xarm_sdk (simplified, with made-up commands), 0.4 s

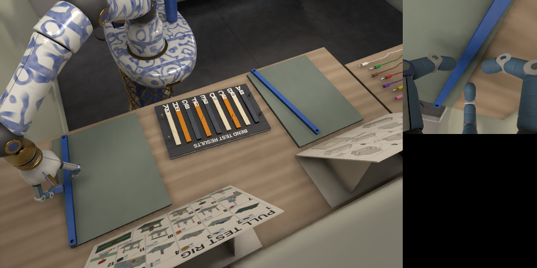R 483 -409 59, -1 0 -100, -11 -99 0, 38, tips 0 -29 136, 22 13 131, -22 13 131. Base. Camera 862 -160 751, -44 23 -87, 42 91 3
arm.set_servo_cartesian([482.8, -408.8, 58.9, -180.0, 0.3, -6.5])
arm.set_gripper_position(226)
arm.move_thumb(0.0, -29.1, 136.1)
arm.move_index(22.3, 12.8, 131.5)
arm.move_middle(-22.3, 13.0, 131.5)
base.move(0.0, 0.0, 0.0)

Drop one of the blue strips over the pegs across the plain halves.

arm.set_servo_cartesian([482.9, -409.2, 56.4, -180.2, 0.1, -6.5])
arm.set_gripper_position(242)
arm.move_thumb(0.0, -28.3, 133.1)
arm.move_index(24.3, 14.0, 133.3)
arm.move_middle(-24.2, 13.6, 132.8)
base.move(0.0, -0.1, 0.0)
